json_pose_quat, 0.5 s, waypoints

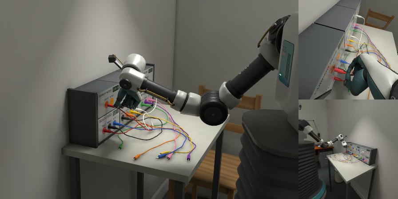R 553 -420 139, 49 6 -87, -38 -88 -27, 0, tips 18 38 106, 19 51 107, 6 43 71, -10 40 63, -21 40 57. Base. Camera 392 963 621, 3 -95 -30, -100 -4 2
{"arm": {"position": [0.553, -0.420, 0.139], "rotation": [0.088, -0.940, 0.227, -0.239], "gripper": 0.000, "thumb": [0.018, 0.038, 0.106], "index": [0.019, 0.051, 0.107], "middle": [0.006, 0.043, 0.071], "ring": [-0.010, 0.040, 0.063], "little": [-0.021, 0.040, 0.057]}, "base": [0.000, 0.000, 0.000]}

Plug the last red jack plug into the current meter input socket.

{"arm": {"position": [0.565, -0.422, 0.143], "gripper": 0.001, "thumb": [0.019, 0.051, 0.099], "index": [0.021, 0.040, 0.100], "middle": [0.007, 0.043, 0.065], "ring": [-0.010, 0.040, 0.058], "little": [-0.021, 0.041, 0.053]}}
